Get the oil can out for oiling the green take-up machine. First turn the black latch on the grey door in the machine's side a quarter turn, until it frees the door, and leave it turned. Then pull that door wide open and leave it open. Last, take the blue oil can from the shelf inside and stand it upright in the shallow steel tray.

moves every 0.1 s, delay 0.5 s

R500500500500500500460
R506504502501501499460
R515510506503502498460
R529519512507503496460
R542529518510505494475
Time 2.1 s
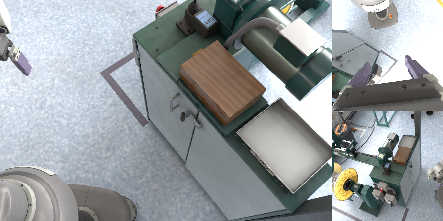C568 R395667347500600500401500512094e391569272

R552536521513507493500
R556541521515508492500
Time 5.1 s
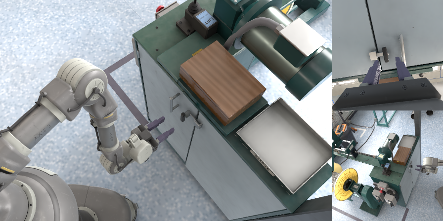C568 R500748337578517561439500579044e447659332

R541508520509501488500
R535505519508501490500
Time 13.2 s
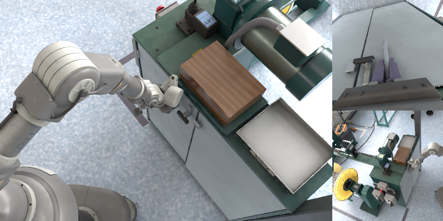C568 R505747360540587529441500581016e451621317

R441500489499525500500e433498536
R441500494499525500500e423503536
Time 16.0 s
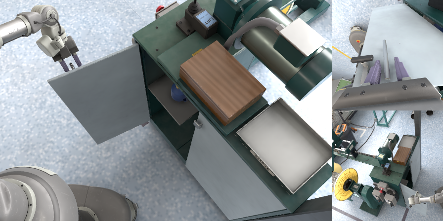C568 R411747390525587457586500550038e358666346

hold
R499488503
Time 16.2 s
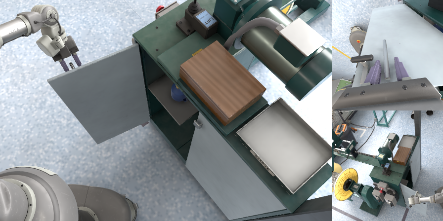C568 R411747390525587457586500551038e358666346

R497476506e497490498
R496461509500497498500
R496452510499494497500
R503453506498488495500
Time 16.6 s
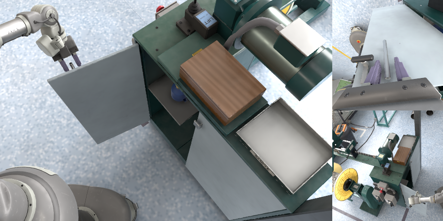C568 R411747390525587457586500551038e358666346

R513458500498483493540
R524466491498479491540
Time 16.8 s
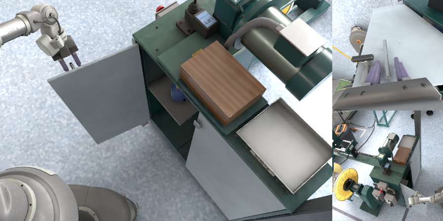C568 R411744391525587457586500551038e357664346

R532471484498477490540
R539476479497477489540e469492482
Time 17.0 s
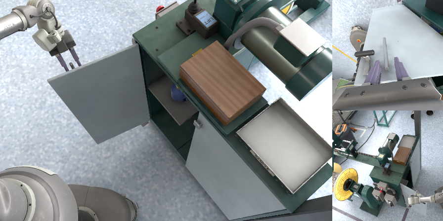C568 R410737392527586458585499553038e356661346

R545480476497476489540e472497484
R550485473497477489524
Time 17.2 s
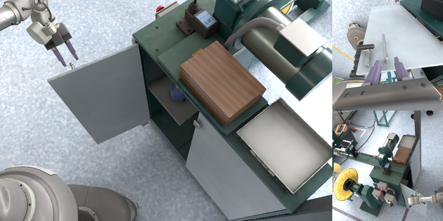C568 R411730393533585459580497560038e353658345

R552488472497477489500
R554494471497477489500
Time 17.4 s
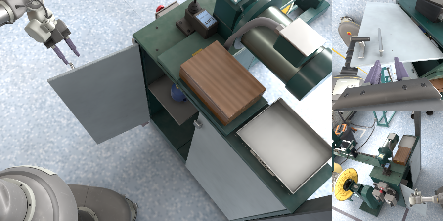C568 R416725391542583463572494569048e349655342

R554499473497476489500
R553504475498476489500
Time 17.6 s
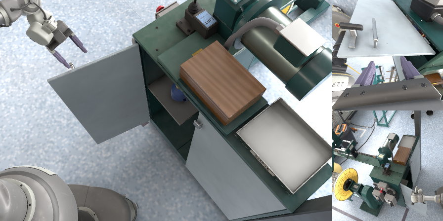C568 R422722388551580468562491578088e344654340

R551508477498476489500
R549514480498477489500
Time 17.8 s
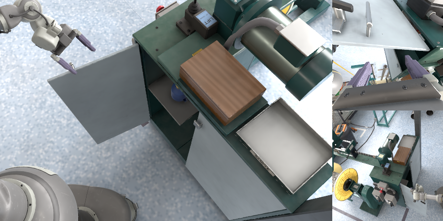C568 R431719383559576475551489586093e341653338

R546518483498477489500
R543524487498477489500
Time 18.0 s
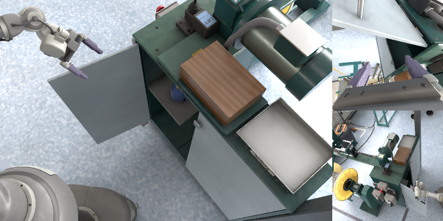C568 R442719378568572484535488593093e339653337

R540528491497477489500
R536533496497477489500
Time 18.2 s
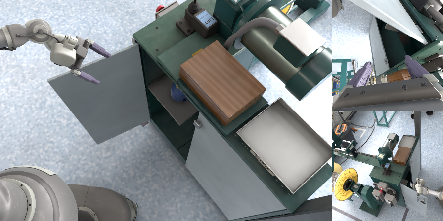C568 R448720375572569491525487596093e339651337

R533537500498476490500
R530542504498476490500
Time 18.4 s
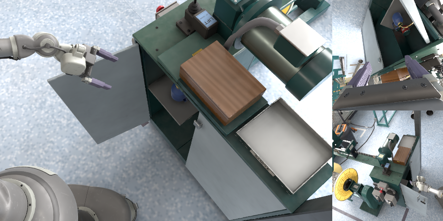C568 R458724372578563502508487599093e342650338

R528546507499476491500
R526551510499476491500
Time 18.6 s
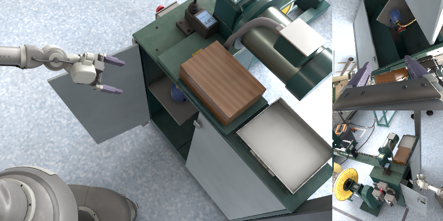C568 R463727371580559509498489599093e348648341

R525554511499477491500
R521549510498480492500
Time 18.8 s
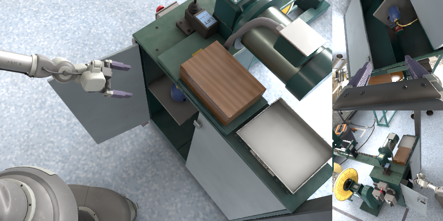C568 R468733371582555518484491598093e356648345

R517541508499484494500
R510525505499490496500
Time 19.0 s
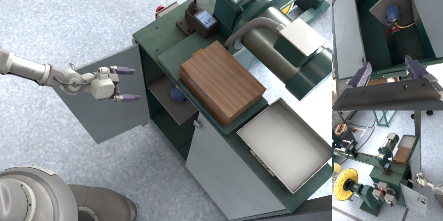C568 R473740372582550528471494595093e365652349

hold
hold
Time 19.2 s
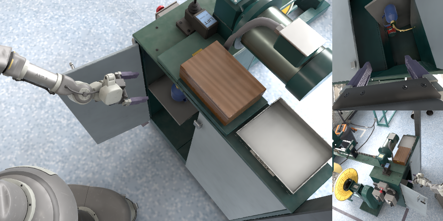C568 R478748374580546538459496591093e371660351

hold
hold
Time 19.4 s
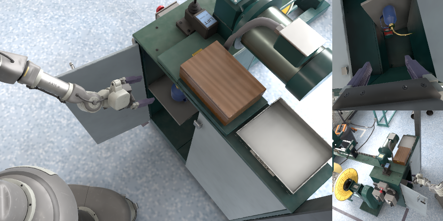C568 R481756376577543547448500586093e376669351

R500501499e507495502
Re523482505
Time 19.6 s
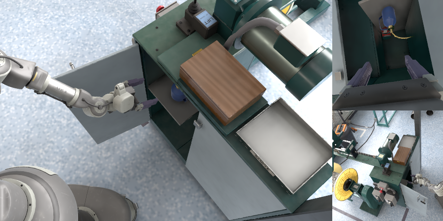C568 R482758376576542549446500584093e377673351

Re539470506
Re551461506
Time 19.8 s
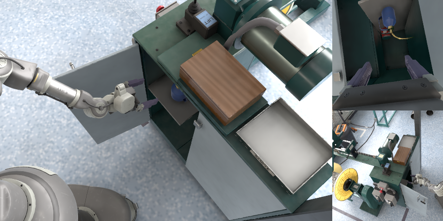C568 R482758376576542549446500584093e378674351

hold
hold
R500499501
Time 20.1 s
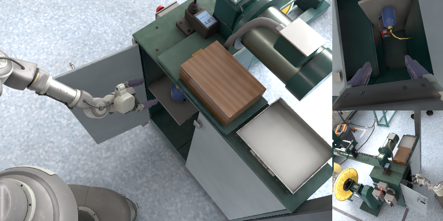C568 R482759376576542549446500584093e380672351

hold
hold
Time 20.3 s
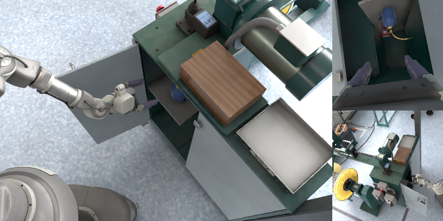C568 R482759376576542549446501584093e387666352

R500499500
hold
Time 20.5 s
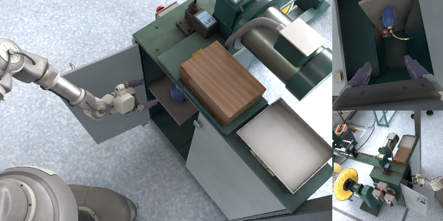C568 R482759376576542549446501584093e392663352

hold
R500500500
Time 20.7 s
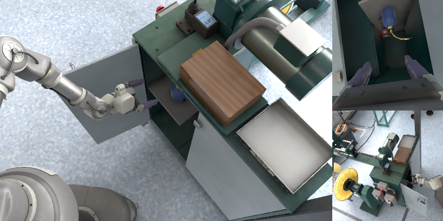C568 R482759376576542549446500584093e392662352

hold
hold
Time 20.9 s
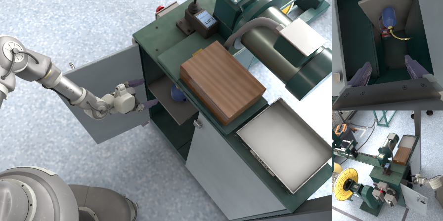C568 R482759376576542549446500584093e392662352

Re555472494
Re610454478
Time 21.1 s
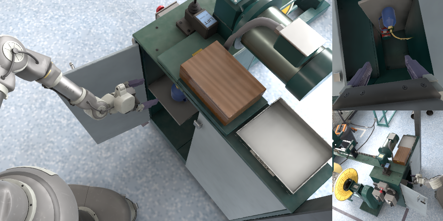C568 R482759376576542549446500584093e392662352

R502497500501500500500
hold
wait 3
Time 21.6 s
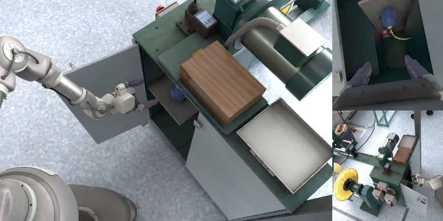C568 R481759376576543549446501584093e405656351

R500500500
R500503500e503503499
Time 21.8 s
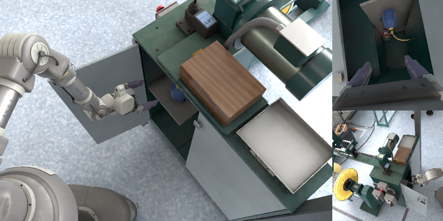C568 R482759376576542549446501584093e419651347

R500508500e503508499
R500516500e503515499
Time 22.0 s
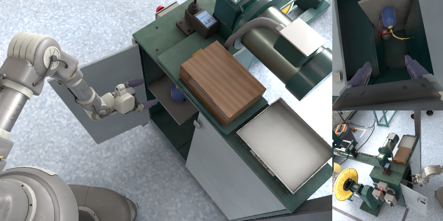C568 R482759376576542549446500584093e420651347

R500522500e502522499
R500529500e501529500
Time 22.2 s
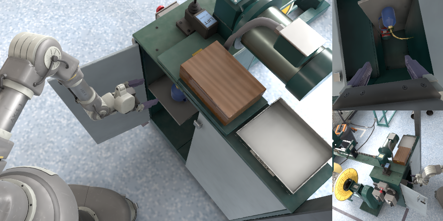C568 R482759376576542549446500584093e420651347

R500530499e501530500
R500529500e500529500
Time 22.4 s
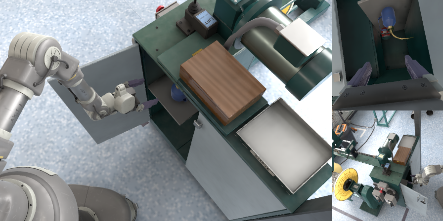C568 R482759376576542549446500584093e421652347

R500528500e500528500
R500528500e500528500
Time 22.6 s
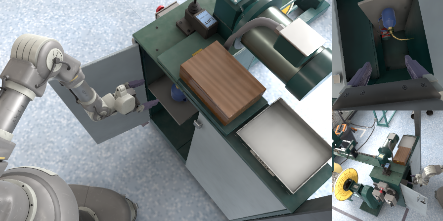C568 R482762376576542549446500584093e421655347

R500528500e500528500
R500528500e500528500
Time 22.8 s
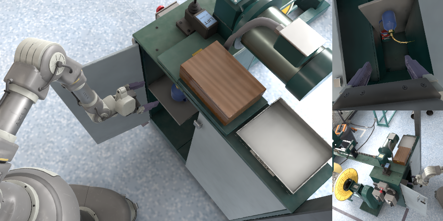C568 R482767376576542549446500584093e421660347

R500528500e500528500
R500526500e500526500
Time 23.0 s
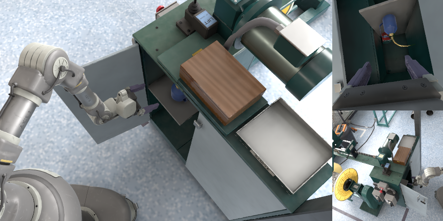C568 R482773376576542549446500584093e421665347

R500524499e500525500
R500524499e500524500
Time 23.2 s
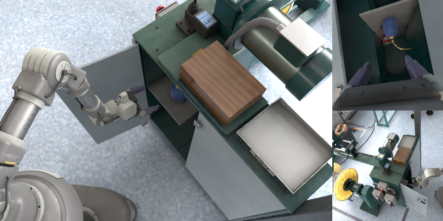C568 R482776376576542549446500584093e421670347

R500524499e500524500
R500524500e500524500
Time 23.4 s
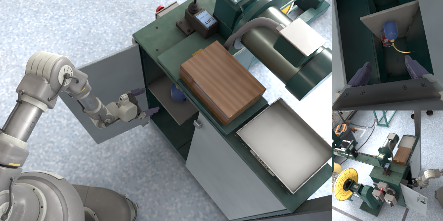C568 R482781376576542549446500584093e421674347

R500523500e500523500
R499522500e500522500
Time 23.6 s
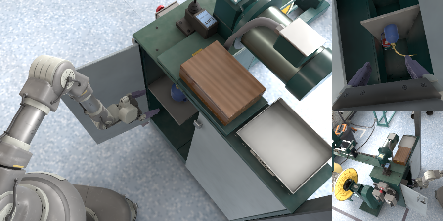C568 R482786376576542549446500584093e421678347

R499522500e500521500
R500521500e500521500
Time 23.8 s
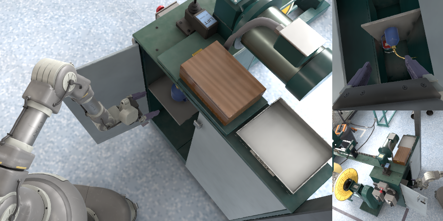C568 R482790376576542549446500584093e421682347

R500520500e499520500
R500517500e499517499
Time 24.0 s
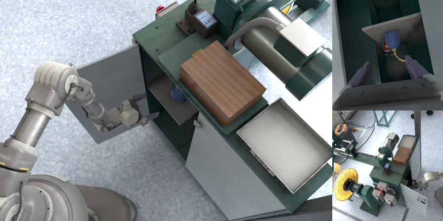C568 R482794376576542549446500584093e421686347

R500511500
R500505500
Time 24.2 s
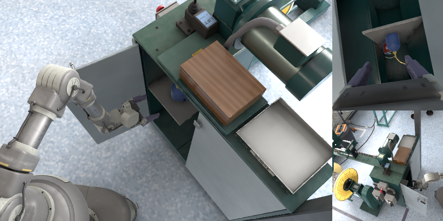C568 R482797376576542549446500584093e421690347

hold
hold
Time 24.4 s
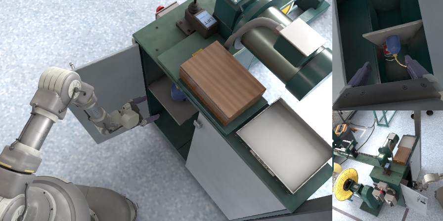C568 R482801376576542549446500584093e421693347

R505506508500501500494
R510512518500502499500
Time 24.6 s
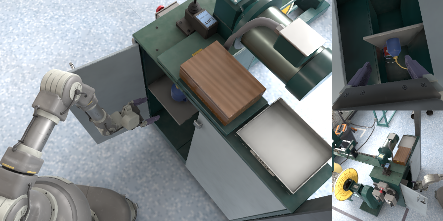C568 R482804376576542549446500584093e421696347

R518519531501503498500
R522523539501504498500
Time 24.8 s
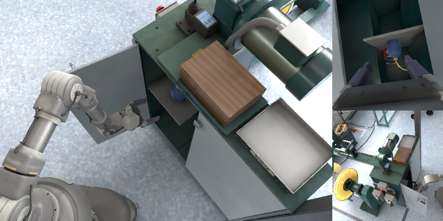C568 R482804376576542549446500584093e421696346

R527525543502505498500
R529524543502506497500
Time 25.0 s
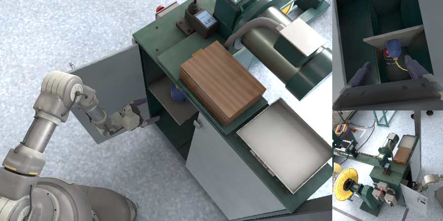C568 R482804376576542549446500584093e421696347

R528520538502507497500
R525515531502506497500
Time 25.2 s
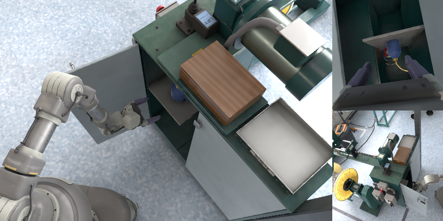C568 R484806379577542548447500585093e421700347

R518509520
R511505511501502499500
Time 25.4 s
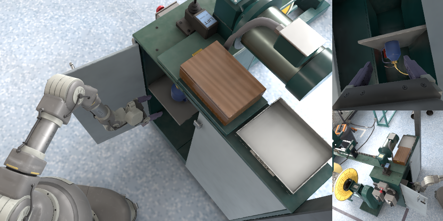C568 R488810386579540547449500586087e421707347

R505501504
hold
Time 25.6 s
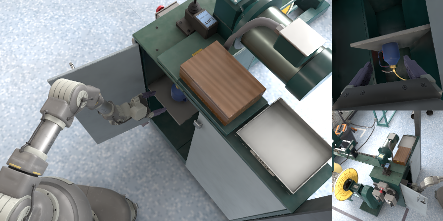C568 R493814393581539544452500588087e422715346

hold
hold
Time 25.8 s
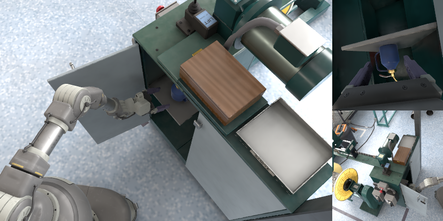C568 R497817398583537541455500589087e423720345

R511502505
R523504511
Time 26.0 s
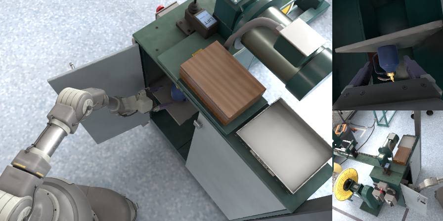C568 R499817400584536541456500590087e423722345

R536505517
R542504520
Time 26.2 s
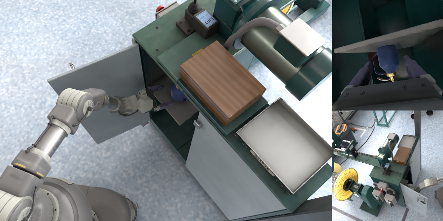C568 R499817400584536541456500590087e423722345

R537501518
R528500513500499500460
R517499508500499500460
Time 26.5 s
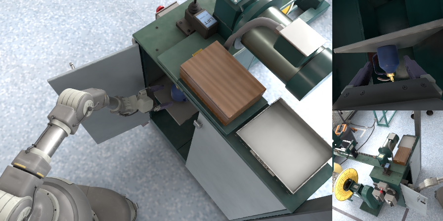C568 R501818401584536541456500590087e425724344

R510500505500500500460
hold
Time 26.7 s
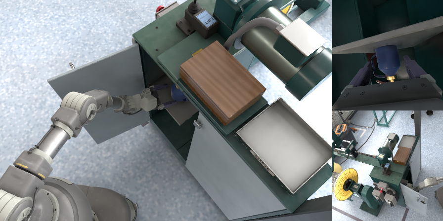C568 R508819404584536540457500590087e428729341

hold
R500500500500500500460
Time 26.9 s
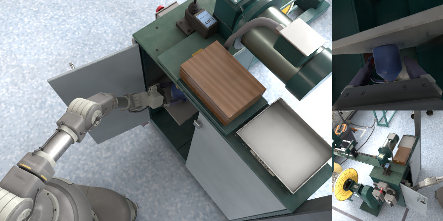C568 R514819407584536541456500590087e431734338

R500500500500500500490
R500500500500500500490
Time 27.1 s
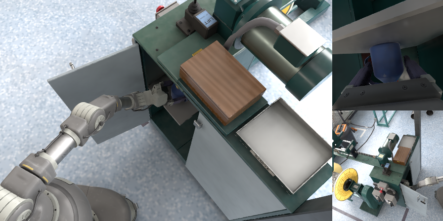C568 R515819408584536541456500590087e432736337

R500500500500500500490
hold
